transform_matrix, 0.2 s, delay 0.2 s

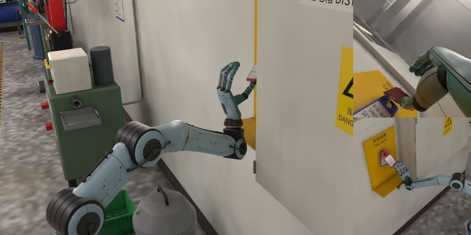R 968 -241 252, 58 -43 69, -25 71 66, 68, tips 18 12 148, 25 97 149, 5 97 149, -15 98 144, -33 101 130. Camera -407 -640 693, 83 40 -39, 41 -91 -6
matrix: 0.775 -0.253 0.579 0.968 0.556 0.709 -0.434 -0.241 -0.300 0.658 0.690 0.252; gripper: 0.068; thumb: 0.018 0.012 0.148; index: 0.025 0.097 0.149; middle: 0.005 0.097 0.149; ring: -0.015 0.098 0.144; little: -0.033 0.101 0.130

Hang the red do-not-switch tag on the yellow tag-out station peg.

matrix: 0.764 -0.249 0.595 0.960 0.574 0.684 -0.450 -0.236 -0.295 0.685 0.666 0.238; thumb: 0.018 0.013 0.148; little: -0.032 0.100 0.130
